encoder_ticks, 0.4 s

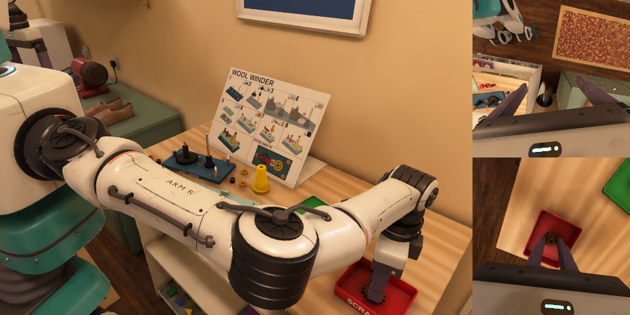R joints 111 100 -121 76 -91 79 -112, 280 -684 874, 0 0 -100, 100 -3 0, 32. L joints -12 118 30 110 121 -94 32, 363 369 1133, 0 0 -100, 0 100 0, 128. Torso joints 388. Base. Camera -193 -625 1454, 74 40 -54, 46 -89 -3
3310,3191,675,2915,1009,2951,778,32,1910,3389,2388,3300,3425,974,2408,128,388,0,0,2048

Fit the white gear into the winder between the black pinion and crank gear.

3306,3143,721,2971,1010,3000,875,32,1909,3389,2388,3300,3425,975,2408,128,388,0,0,2048
